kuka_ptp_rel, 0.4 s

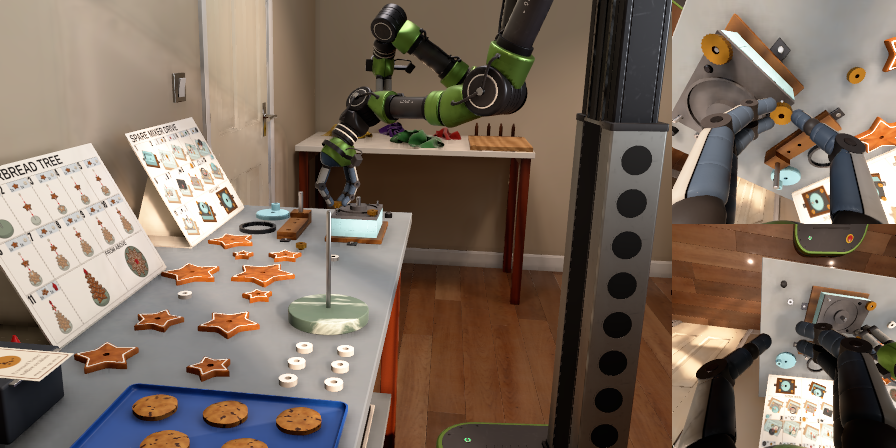R joints 0 -3 129 -44 -112 -118, 412 -295 1150, 3 -1 -100, -11 99 -1, 27, tips 0 -23 145, 12 21 146, -12 21 146. L joints -39 16 72 -38 -74 -99, 519 -56 951, 4 -6 -100, 84 55 0, 16, tips 0 16 145, 12 -17 146, -12 -17 146. Torso joints 836. Base. Camera 445 1555 1302, 4 -97 -25, -100 -5 1

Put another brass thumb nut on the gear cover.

R: GRIP(27.0)
L: PTP_REL {A1 0.23, A2 -0.70, A3 0.03, A4 0.23, A5 1.50, A6 0.90}
L: GRIP(1.4)
